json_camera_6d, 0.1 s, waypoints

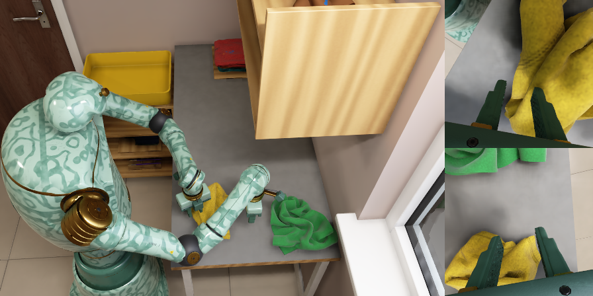R 96 221 1423, -1 63 78, 6 78 -62, 40. L -99 227 1512, 0 62 79, 89 -36 28, 32. Base. Camera 2193, 0 -62 -78
{"right": {"position": [0.096, 0.221, 1.423], "rotation": [0.998, -0.041, 0.044, 0.060, 0.779, -0.624], "gripper": 0.040}, "left": {"position": [-0.099, 0.227, 1.512], "rotation": [-0.455, -0.701, 0.550, 0.891, -0.358, 0.281], "gripper": 0.032}, "base": [0.000, 0.000, 0.000]}

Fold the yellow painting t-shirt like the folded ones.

{"right": {"position": [0.103, 0.236, 1.404], "rotation": [0.975, 0.180, -0.131, -0.223, 0.760, -0.610], "gripper": 0.040}, "left": {"position": [-0.098, 0.250, 1.538], "rotation": [-0.458, -0.702, 0.545, 0.889, -0.362, 0.280], "gripper": 0.032}, "base": [0.000, 0.000, 0.000]}
